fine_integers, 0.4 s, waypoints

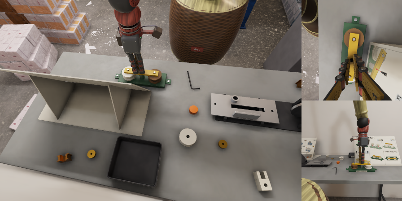R 477 -202 75, -1 0 -100, 97 25 -1, 8. Camera 865 0 567, -46 -20 -87, -29 96 -7
47745,-20241,7484,-19157,-24791,165,845

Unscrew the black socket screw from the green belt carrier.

48191,-19787,7425,-5387,-30864,-34,7
